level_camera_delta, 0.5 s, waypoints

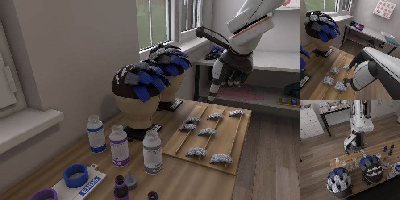R 215 279 685, -26 96 15, 48 0 88, 26, tips 21 33 177, 22 100 178, 9 62 105, -14 57 93, -31 55 85. Base. Camera 449, -2 39 92, 100 4 0

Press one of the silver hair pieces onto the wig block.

R500500500500500500499t500500500i500499500m500501500r500500500l500500500 B514453500
